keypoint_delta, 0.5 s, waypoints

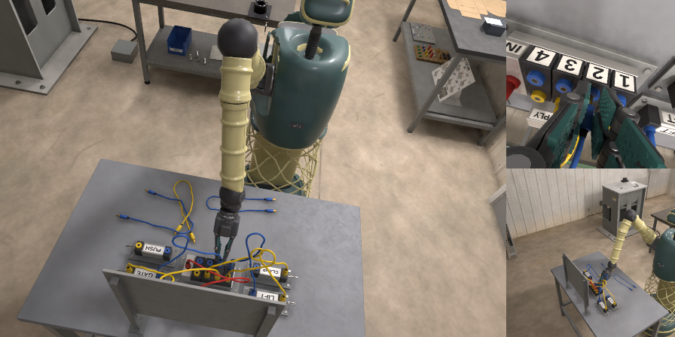R 27 1196 534, -8 82 -57, 99 0 -14, 13. Base. Camera 1299, 9 79 61, 99 -11 0

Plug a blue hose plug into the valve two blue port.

R500505500506500498493500500 B500500500
